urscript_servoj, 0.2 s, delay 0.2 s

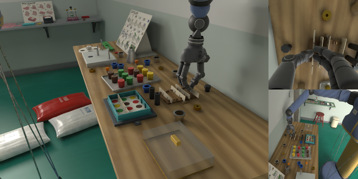R joints 88 44 -120 86 -60 4 -30, 773 -388 47, -7 2 -100, -95 29 7, 0, tips 0 -10 176, 15 10 178, -15 10 178. Torso joints 886. Camera 92 -931 460, 52 73 -45, 80 -59 -4
servoj([1.5277, 0.7672, -2.0970, 1.4997, -1.0516, 0.0617, -0.5297])
rq_move(255)
set_thumb([0.000, -0.010, 0.176])
set_index([0.015, 0.010, 0.178])
set_middle([-0.015, 0.010, 0.178])
set_torso([0.886])

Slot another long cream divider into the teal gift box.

servoj([1.6044, 0.8096, -2.0991, 1.6055, -1.1025, 0.0638, -0.4806])
set_thumb([0.000, -0.002, 0.172])
set_index([0.015, 0.002, 0.175])
set_middle([-0.015, 0.002, 0.175])
set_torso([0.883])
